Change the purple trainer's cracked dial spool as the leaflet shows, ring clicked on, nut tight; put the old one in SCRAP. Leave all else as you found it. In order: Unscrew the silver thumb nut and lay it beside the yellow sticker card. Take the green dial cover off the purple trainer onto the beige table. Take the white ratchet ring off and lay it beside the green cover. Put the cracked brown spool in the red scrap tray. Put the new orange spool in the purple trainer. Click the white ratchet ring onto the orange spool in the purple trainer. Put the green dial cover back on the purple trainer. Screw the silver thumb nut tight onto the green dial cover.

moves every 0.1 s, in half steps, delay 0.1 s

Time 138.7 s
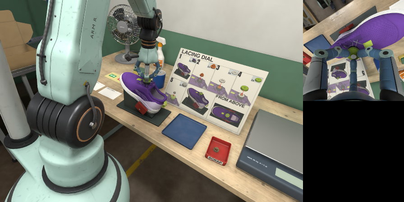C536 R497594428500600500504500600021t500482633i516509633m484509632e471479363

Rt500505500m504497500
Rt500505500i495497500m505497500
Rt500500499i499499499m505497499
Rt500503497i495497496m505497496
Rt500509492i486492488m513492488
Rt500515489i480488482m519489482
R499500498500524500500t500512492i484491487m515492487
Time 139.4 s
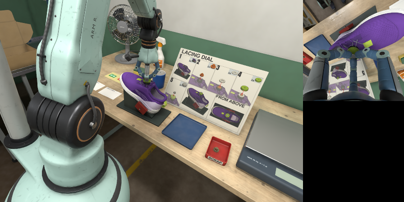C536 R497594428500600500505500600009t500487632i511506632m489506632e471479363

R499500498500566500500m515491487
R500500500500596500500i484490486m516491486
R500500500500606500500t500513491i482488484m518489484
R500500500500608500500t500515489i480487481m520488481
R500500500500608500500t500516488i479487479m521488480
